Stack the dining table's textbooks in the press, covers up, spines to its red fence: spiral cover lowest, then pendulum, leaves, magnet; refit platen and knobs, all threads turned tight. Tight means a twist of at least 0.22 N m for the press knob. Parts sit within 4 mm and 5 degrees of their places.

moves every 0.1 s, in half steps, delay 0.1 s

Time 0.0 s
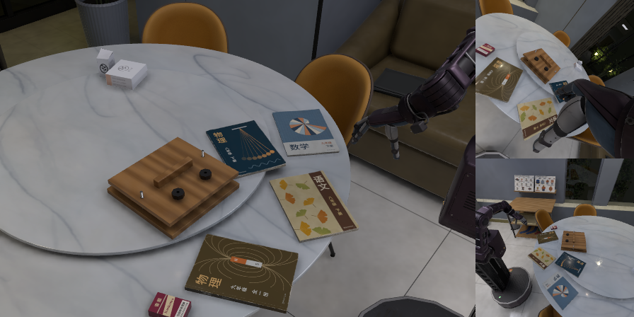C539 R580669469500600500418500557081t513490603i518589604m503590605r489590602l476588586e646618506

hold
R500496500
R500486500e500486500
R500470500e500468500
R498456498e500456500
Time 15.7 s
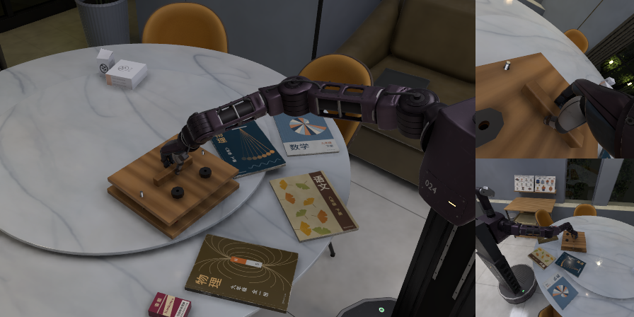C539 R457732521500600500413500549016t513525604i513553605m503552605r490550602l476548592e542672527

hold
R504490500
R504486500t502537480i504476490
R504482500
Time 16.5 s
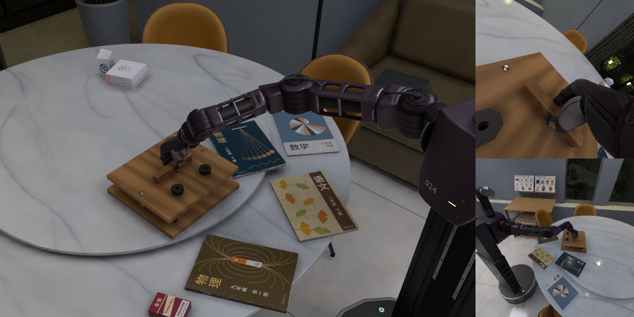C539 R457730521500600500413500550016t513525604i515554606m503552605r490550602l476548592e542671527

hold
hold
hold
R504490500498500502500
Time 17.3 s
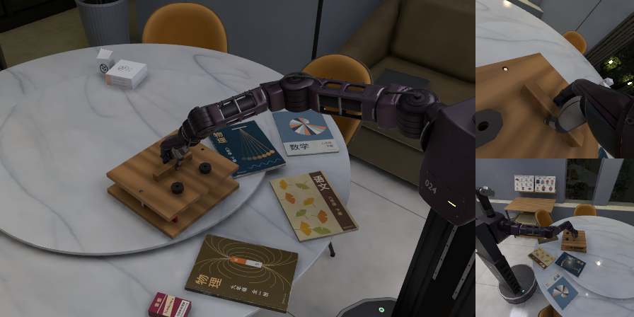C539 R457728521498600498413499550016t513525604i515554606m503552605r490550602l476548592e543670529

R504480500t501537480i501477490
R504484498
hold
Rt500537480i499478491
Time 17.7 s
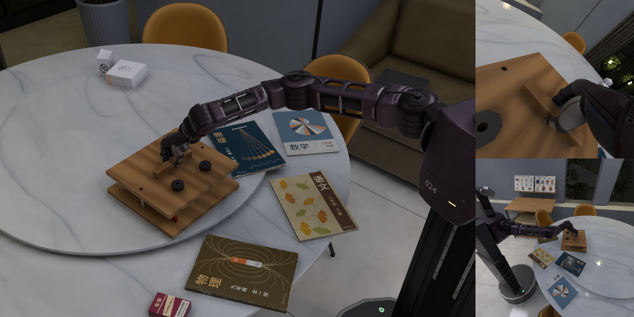C539 R457726521498600498413499550016t513524604i518554606m503552605r490550602l476548592e543670530

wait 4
R506490498
hold
hold
hold
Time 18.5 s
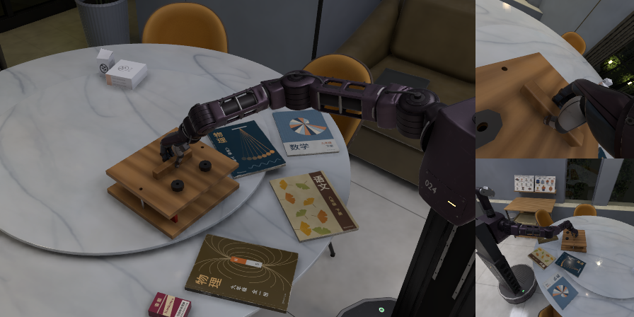C539 R457726521497600498413499550016t513525604i518554606m503552605r490550602l476548592e543670530

R504488500
R504484500
R504474500
R506466498
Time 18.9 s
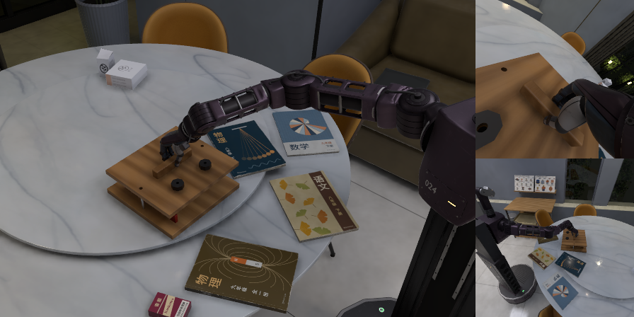C539 R457725521498600498413499550016t513524604i518554606m503552605r490550602l476548592e543669530

R506466500l501498499
R504472500
hold
hold
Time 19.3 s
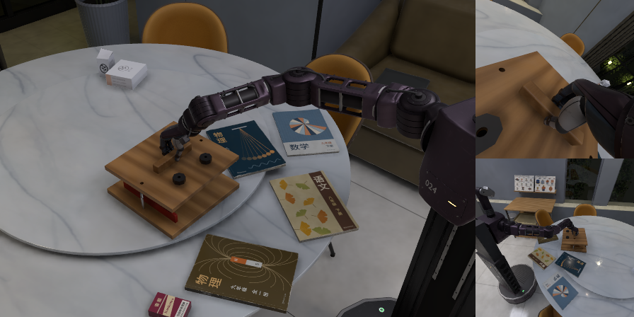C539 R457720521497600498413499550016t513524604i518553606m503552605r490550603l477548592e544668531

R504492498
hold
hold
B500498499
B501491496
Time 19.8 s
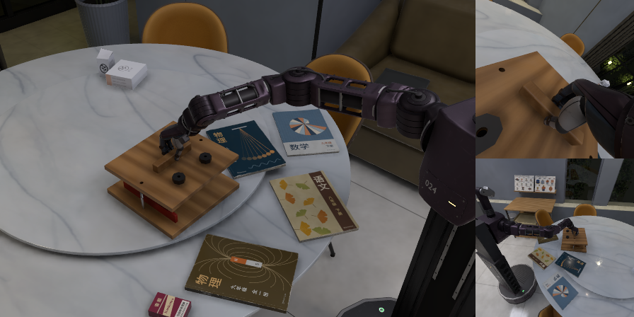C539 R457720521498600498413499550016t513524604i518553606m503552605r490550603l477548592e544667531

R504494500 B503481491
B505471486
B505462482
B506455479
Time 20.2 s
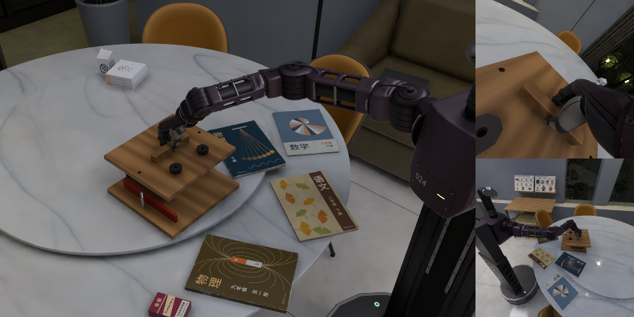C539 R452720537497600498415499553016t513524604i518553606m503552605r490550603l477548592e540668544

B507450476
B507447474
B507444472
B507442472
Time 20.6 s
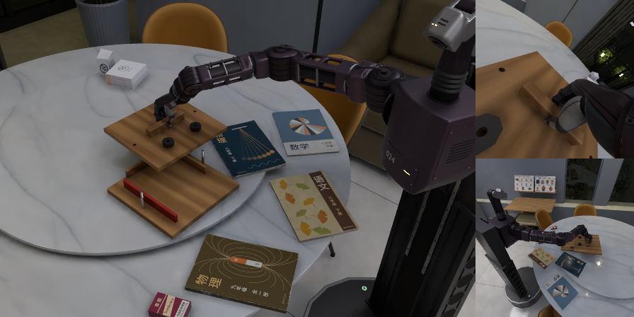C539 R447720565497600498419499559016t513524604i518553606m503552605r490550603l477548592e535668563

B507445474
B507449475
B506454477
B505461481
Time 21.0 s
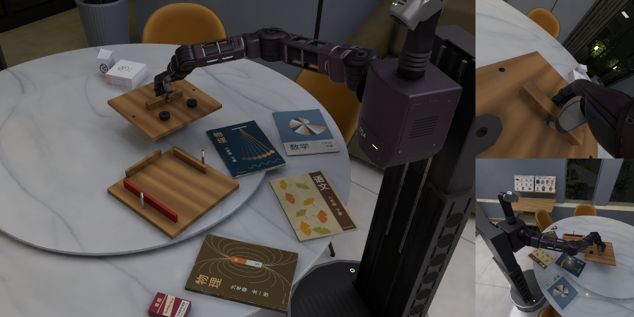C539 R442720600497600498424499565016t513524604i518553606m503552605r490550603l477548592e530667591

B504469485
B503478490
B502488495
hold
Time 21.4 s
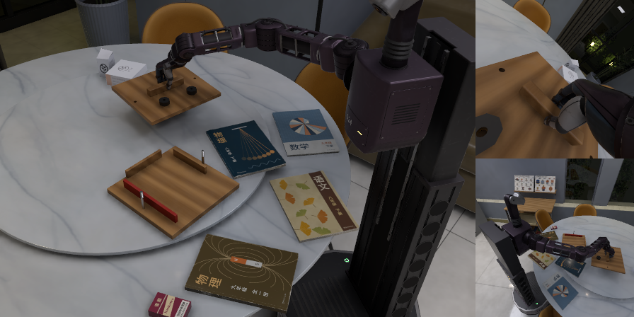C539 R441720618497600498426499568016t513524604i518553606m503552605r490550603l477548592e528667609

hold
hold
hold
hold
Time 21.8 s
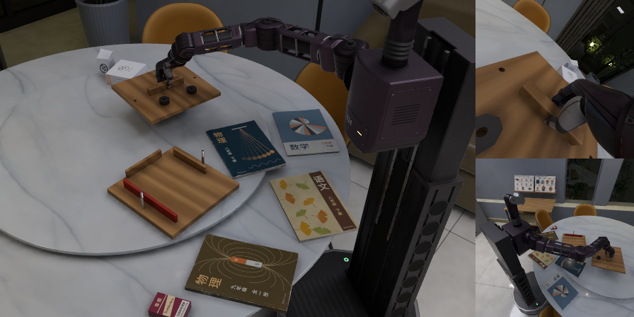C539 R441719617497600498426499568016t513524604i518553606m503552605r490550603l477548592e528667609

hold
hold
hold
R506496504498502500500
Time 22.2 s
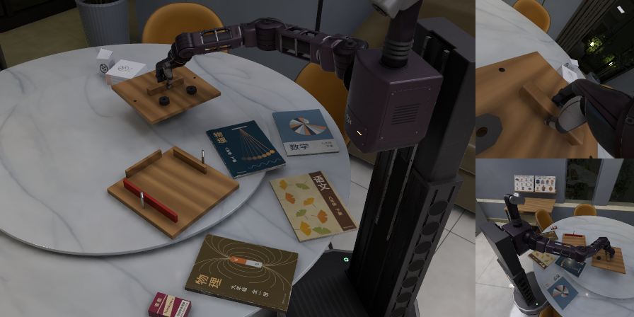C539 R441720618497600498426499568016t513524604i518553606m503552605r490550603l477548592e528668609

R509504507496504500500
R509522509
R508536505498504498500
R506550502
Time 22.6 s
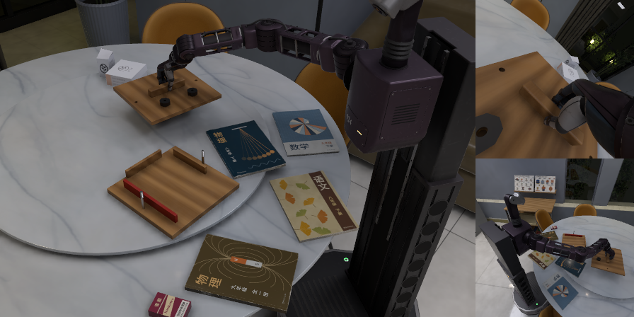C539 R442724619497600496428500569016t513524604i518553606m503552605r490550603l477548592e528668609

R504558500
R504562500
R504558498
R504548498
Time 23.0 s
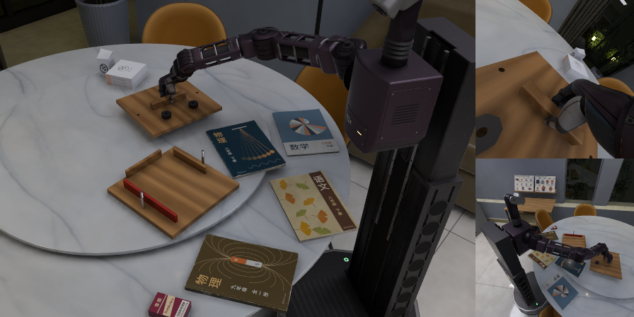C539 R442737620498600496429502570016t513524604i518553606m503552605r490550603l477548592e526674606

R504538498
R504524498
R504512500
R504506498
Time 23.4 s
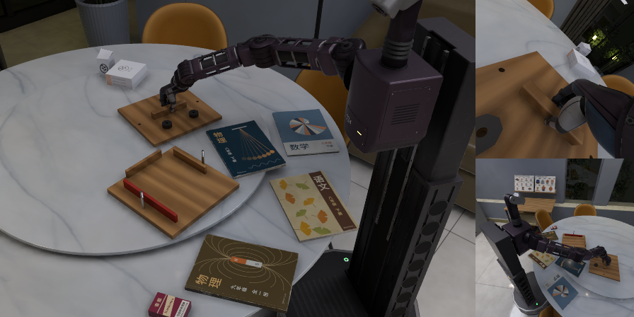C539 R442746620498600496429501570016t513524604i518553606m503552605r490550603l477548592e525679602

R504500498
hold
Rt502537480m501489495r500492496l500498500
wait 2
R504500498t500521493i499489497m500494498r500496499l500499500
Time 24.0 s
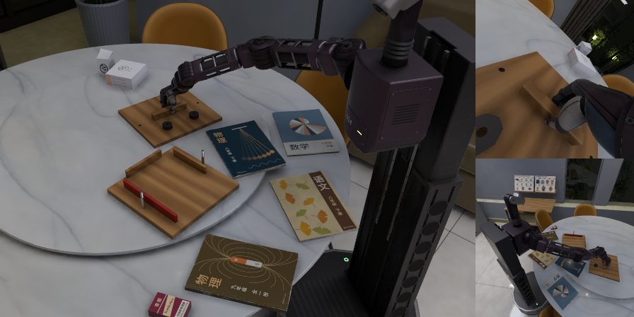C539 R442747620498600496429501570016t513524604i518553606m504552605r489550602l476548592e524680602

Rt499500500i500499500m499500500r501500500l500500499
Rt500498500i500502500m500502500r501502500l500502500
Rt500496500i501504500m500504500r500504500l500504500
Rt500491499i500510499m500510499r500511500l499514500
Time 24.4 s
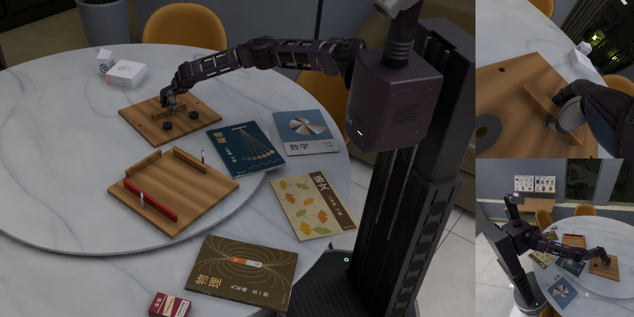C539 R442747620498600496428501570021t513522605i518555606m504554606r490552602l476550592e524680602

Rt500490500i500511499m500511500l500514500
Rt500494500i499506499m500507500r500509500l500511500
Rt500499500l501506500
Ri500499500
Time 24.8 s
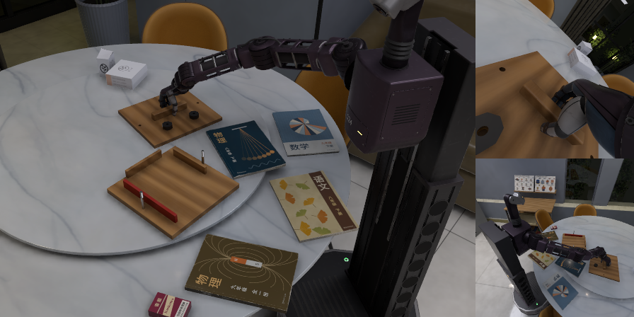C539 R442747620498600496429501570039t513513604i518565605m504564605r489563602l476564592e524680602

R502498498
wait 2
R502490500
R502478500
R502462498500500502500
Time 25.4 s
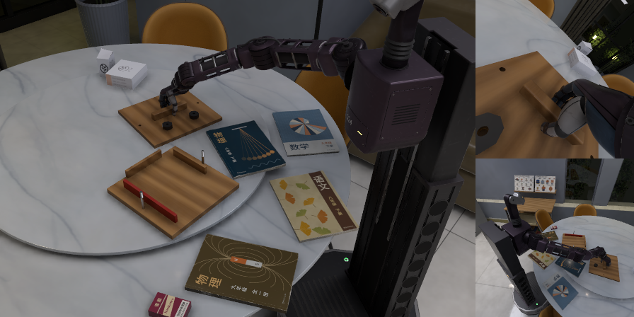C539 R442747620498600496429501570038t513514604i518564605m504564605r489564602l477566592e524680602

R502448498
R504448498
R504458498
R502474498
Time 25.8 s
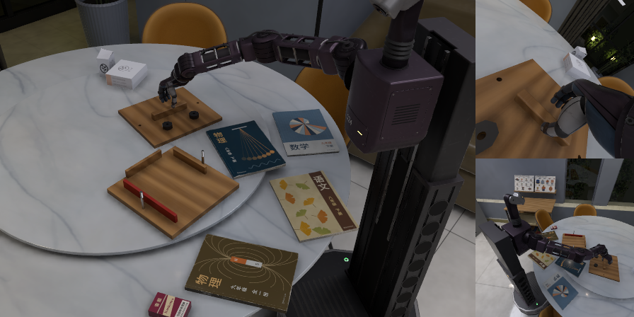C539 R442738620497600496429501570038t513514604i518564605m504564605r489564602l477566592e526676605

hold
R502496498
hold
hold
hold
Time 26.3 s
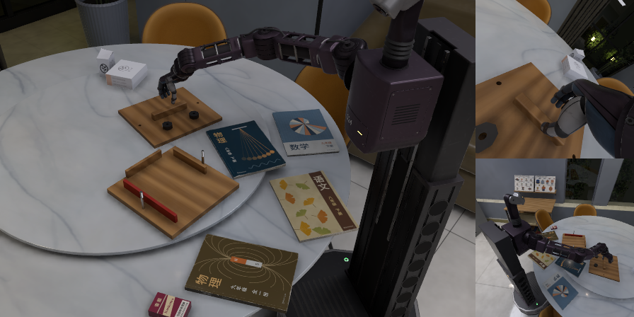C539 R442735620497600496429501570038t513514604i518564605m504564605r489564602l477566592e527674606

hold
R502498500
R500500500
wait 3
Rt504502501i500503500
Rt523513499i501516499m500511502r500504500
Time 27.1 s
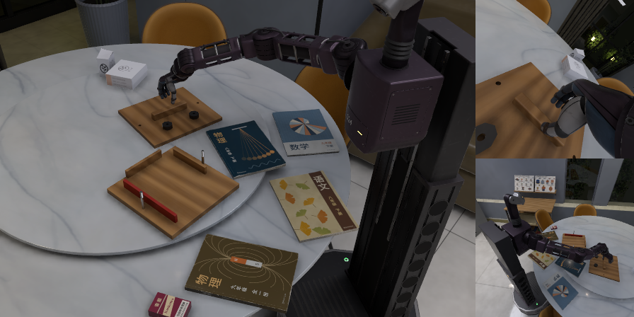C539 R442735620497600496429501570038t513514604i518564605m504564605r489564602l477566592e526674606

Rt540531489i502535493m500533500r499520500l498506499
Rt540548474i504545482m500549491r498537495l495517495
Rt518555464i504538478m500549480r497546483l491530485
Rt494546466i502519486m500531481r497535481l493526485
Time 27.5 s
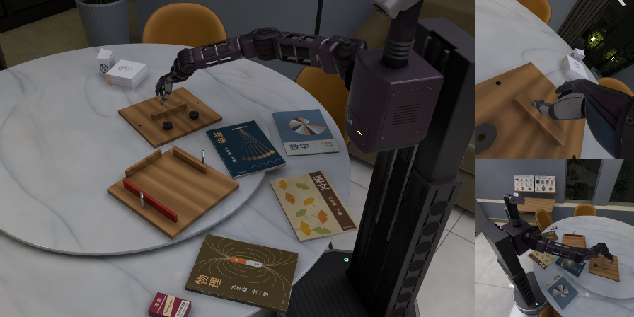C539 R442735620497600496429501570044t553542595i520599599m503597606r488585603l475574591e526674606

Rt486526481i501507493l495518486
Rt490510494i500500499m500503497l498508492
Rt497497505i501494506m500479514r500493506l499502498
Rt494490512i502486512m501432515r503454518l502482512
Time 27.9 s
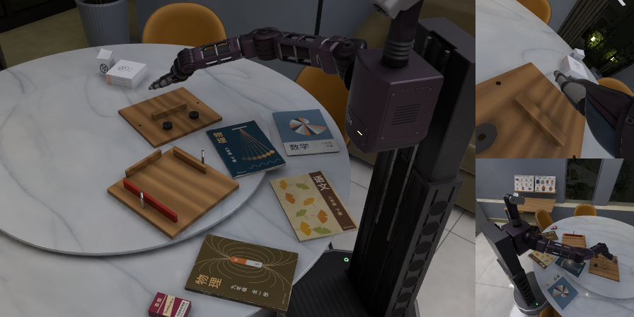C539 R442735620497600496429501570024t550586563i522618584m503627587r485620584l467601574e526674606

Rt488485514i502482513m501411481r505419497l510444509
Rt480484512i501482511m501435451r505425461l514432481
Rt484492504r499460451l510453460
Rt491497499r500491470
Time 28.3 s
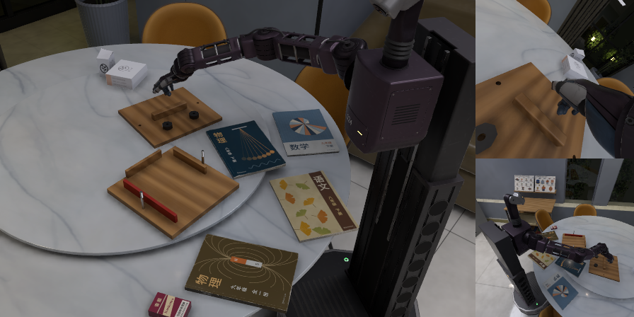C539 R442735620497600496429501570000t536572578i524599598m504536576r491539583l475546582e526674606

Rt498498499i500497502m500500494r501501488l503500487
Rt500497502i500498501r501501495l501501496
R502494498t500497502r501500498
R502488498t500498501r500500499
